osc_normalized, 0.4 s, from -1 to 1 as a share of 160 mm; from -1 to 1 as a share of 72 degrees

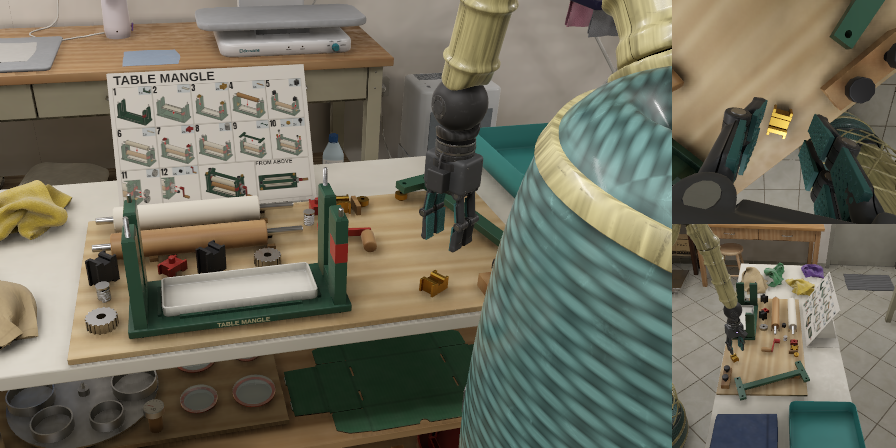R 444 -514 120, -1 -1 -100, -97 22 1, 46. Base. Camera 65 462 706, 46 -74 -49, -84 -54 2

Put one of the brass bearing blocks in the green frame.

[0.024, 0.129, -0.234, 0.009, -0.004, 0.005, 0.17, 0.000, 0.000, 0.000]
